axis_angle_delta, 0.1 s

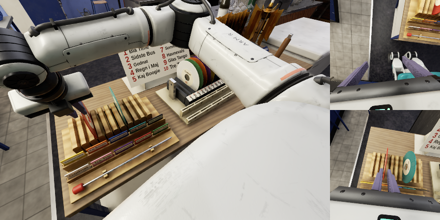R 513 -24 983, 47 -7 -88, -15 -99 0, 16. L 270 280 1062, 0 0 -100, 12 -99 0, 128. Base. Head -41 49. Camera 129 -51 1303, 50 -43 -75, -65 -76 0

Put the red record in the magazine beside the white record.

right position: 0.7 -0.2 -1.2
left position: 0.0 0.0 0.0
base: 0.0 0.0 0.0
head: 0.0 -0.1
